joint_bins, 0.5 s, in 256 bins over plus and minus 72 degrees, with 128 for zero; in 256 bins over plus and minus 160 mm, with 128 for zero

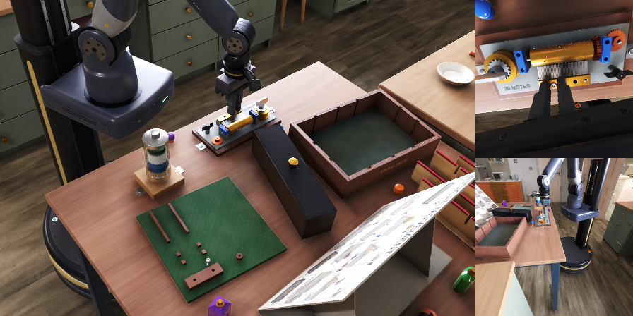R joints -14 28 107 0 46 -154, 411 90 894, 0 0 -100, -20 -98 0, 13. Torso joints 482. Base. Camera 885 -810 1745, -31 62 -72, 87 50 5

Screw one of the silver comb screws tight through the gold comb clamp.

128 128 128 128 128 105 30 128 128 128 128
